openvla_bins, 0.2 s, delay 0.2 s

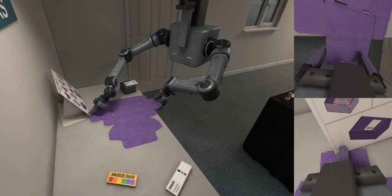R -412 107 1157, -70 71 11, -39 -51 76, 0. L 86 48 1289, -44 64 63, -21 -76 62, 94. Base. Camera 760, 2 -84 -55

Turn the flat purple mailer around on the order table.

128 128 128 128 128 128 0 127 127 129 128 128 128 255 128 128 128
